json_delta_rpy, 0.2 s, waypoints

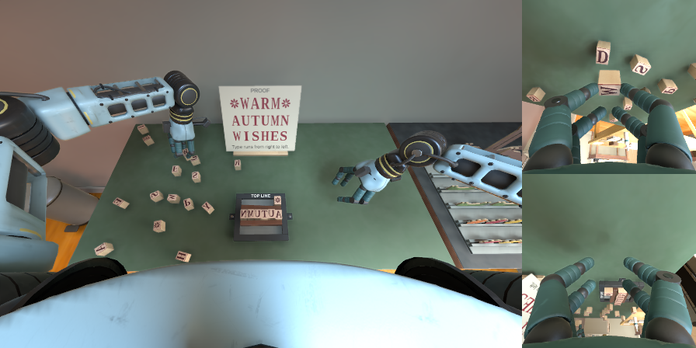R 343 -255 91, -3 39 -92, -100 -7 0, 38, tips 19 -27 131, 19 27 131, -19 28 131, -19 -28 131. L 483 275 105, -20 34 -92, -85 -53 -1, 25, tips 19 21 131, 19 -21 131, -19 -11 128, -19 12 129. Base. Head 0 60. Camera 120 -1 587, 50 0 -87, 0 -100 0

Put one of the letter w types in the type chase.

{"right": {"position": {"x": 0.1, "y": -0.8, "z": 0.6}, "grip": 0.35, "thumb": {"thumb_x": 0.0, "thumb_y": 0.1, "thumb_z": 0.0}, "index": {"index_x": 0.0, "index_y": 0.1, "index_z": 0.0}, "middle": {"middle_x": 0.0, "middle_y": -0.7, "middle_z": 0.2}, "ring": {"ring_x": 0.0, "ring_y": 0.7, "ring_z": 0.2}}, "left": {"position": {"x": -59.8, "y": -120.4, "z": 0.5}, "rotation": {"roll": -0.7, "pitch": 0.5, "yaw": -13.2}, "grip": 0.10, "thumb": {"thumb_x": 0.0, "thumb_y": -5.3, "thumb_z": -1.2}, "index": {"index_x": 0.0, "index_y": 8.9, "index_z": -2.3}, "middle": {"middle_x": 0.0, "middle_y": 0.1, "middle_z": 0.7}, "ring": {"ring_x": 0.0, "ring_y": -0.1, "ring_z": 0.0}}, "base": {"forward": 0.0, "left": -0.1, "turn_left": 0.0}, "head": {"pan": 0.1, "tilt": 0.0}}
